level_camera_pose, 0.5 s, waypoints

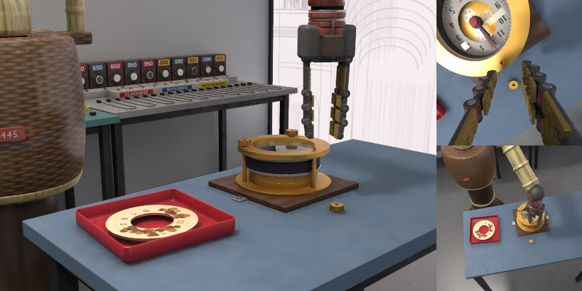R 187 197 966, 0 100 1, 99 0 11, 37. Camera 334, 0 23 97, 100 1 0
R547549492500600501599500511037

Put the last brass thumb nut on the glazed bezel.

R551567475500600500551500586037
